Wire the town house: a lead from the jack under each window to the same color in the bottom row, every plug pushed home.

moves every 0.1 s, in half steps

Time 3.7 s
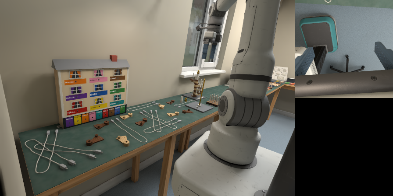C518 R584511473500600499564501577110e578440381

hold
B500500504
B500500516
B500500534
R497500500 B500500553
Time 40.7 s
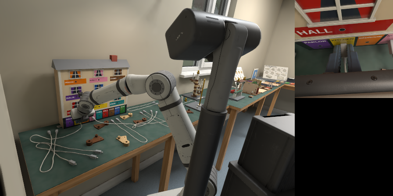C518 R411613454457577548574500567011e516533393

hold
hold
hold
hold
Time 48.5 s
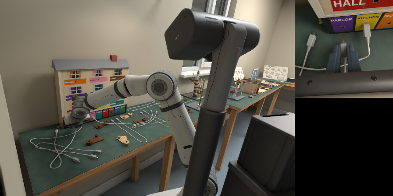C518 R409613441456575548574500567011e516531387

R499500502
R491500509
R484500517
R483500519
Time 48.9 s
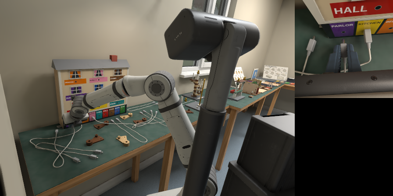C518 R406614443456576548574500567011e515532388

R487498514
R490498513
R490500513
R488498512
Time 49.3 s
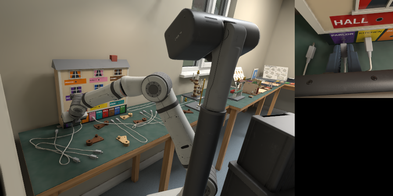C518 R404614446456576548574500567011e512534390

R488498512500500500500
R484500515
R482500516
R484500517
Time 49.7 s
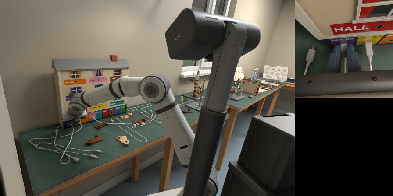C518 R403613447457577548574500567011e511535391

hold
hold
R493498506
R498498499
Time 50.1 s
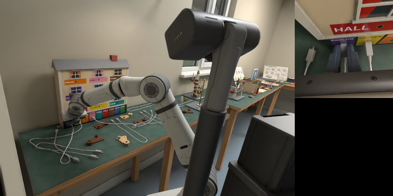C518 R403613447457577548574500567011e511535391

hold
R498498499502498501513
hold
hold
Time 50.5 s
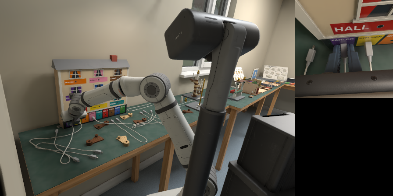C518 R403613447456576548574500567017e511535390

hold
hold
hold
R503498497
R512484488500504500500
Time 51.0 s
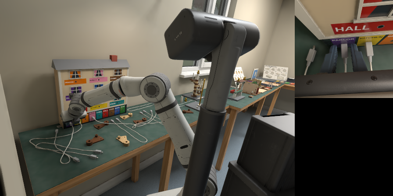C518 R403613447456576548574500568024e511534390

R521470479498508499500
R528464473498518499500
R532468473496528498500
R532470473496534498500
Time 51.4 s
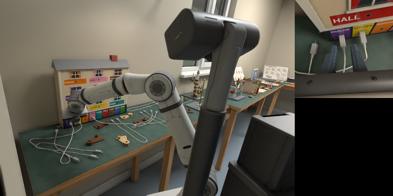C518 R409607442463577552582500558024e515531386

R531468475495536498500
R532468477493536497500
R533466480493536497500
R532464484491538496500
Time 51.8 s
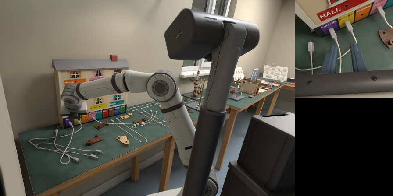C518 R416600437479580557594500534024e516530383

R529462485490538498500
R529464485490536498500
R532464484490536498500
R531472481492536499500
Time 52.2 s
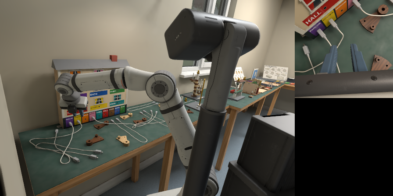C518 R422591433496584554600500507024e515531382

R531478479491536500500
R531484475493538501500
R534490474494538499500
R534498469496536500500
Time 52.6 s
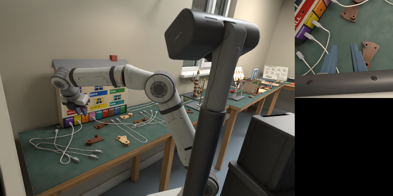C518 R429588428510587549598500479024e514531382

R535506465497536501500
R536510464498538499500
R536512464498538499500
R536514464497538501500
